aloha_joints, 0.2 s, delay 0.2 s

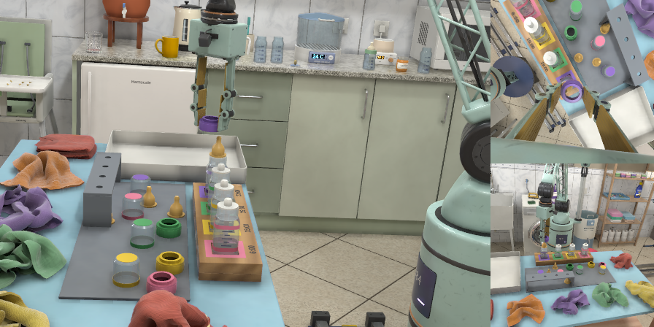R joints 22 22 110 1 47 -78, 649 -251 240, 1 1 -100, 82 -57 1, 56. Torso joints 29. Base. Camera 732 1453 683, -10 -95 -31, -99 8 8
[0.390, 0.389, 1.921, 0.012, 0.824, -1.356, 0.32, 0.029, 0.000, 0.000, 0.000]

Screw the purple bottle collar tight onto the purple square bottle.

[0.399, 0.374, 1.970, 0.002, 0.799, -1.463, 0.27, 0.029, 0.000, 0.000, 0.000]
